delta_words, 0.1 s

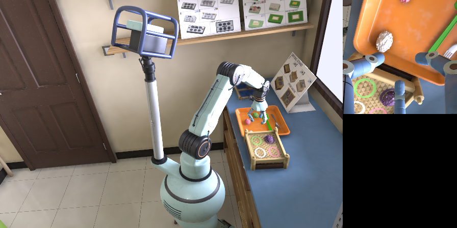R 406 1063 1316, 0 100 0, 100 0 -9, 55, tips 0 -36 146, 30 18 146, -31 17 146. Base. Camera 1181, -8 58 81, 99 14 0

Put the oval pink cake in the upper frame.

R left 14 down 9 away 54 tipaway 1 open 1t500500500i500500500m500500500 B500500500
